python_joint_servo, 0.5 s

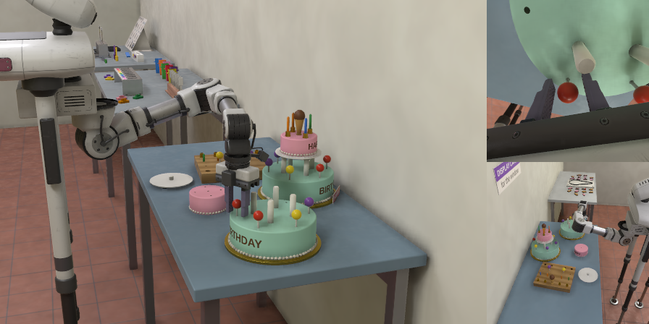R joints -12 106 88 110 73 86 48, 567 -327 100, -1 -2 -100, 56 -83 1, 40. Torso joints 553. Base. Camera 147 -1759 709, 28 91 -30, 96 -29 0
arm.servo_j([-0.212, 1.850, 1.528, 1.921, 1.281, 1.496, 0.845])
arm.gripper.move(0.040)
torso.move(0.553)
base.move(0.000, 0.000, 0.000)

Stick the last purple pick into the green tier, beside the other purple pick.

arm.servo_j([-0.286, 1.921, 1.399, 1.891, 1.171, 1.598, 0.906])
